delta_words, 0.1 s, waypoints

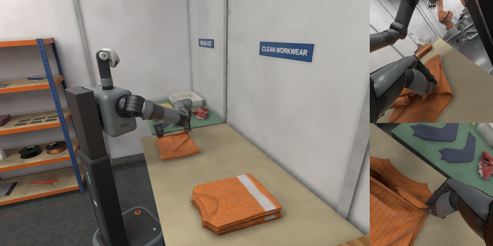R -31 727 1620, 9 90 -43, -17 44 88, 0, tips 16 35 125, 24 51 125, 6 52 125, -13 48 121. L -247 733 1566, 13 92 -36, -35 38 86, 0, tips 15 -39 124, 23 -46 124, 6 -50 126, -13 -47 121. Base. Camera 791, -2 38 92, 100 6 0

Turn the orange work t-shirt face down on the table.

R down 10 away 5 tipaway 3 tipleft 1 close 1t508545476i498475487m500486493r500500500 L left 2 down 8 away 4 tipaway 3 tipleft 1t508461479i498522488m500513493r500500500 B500500500
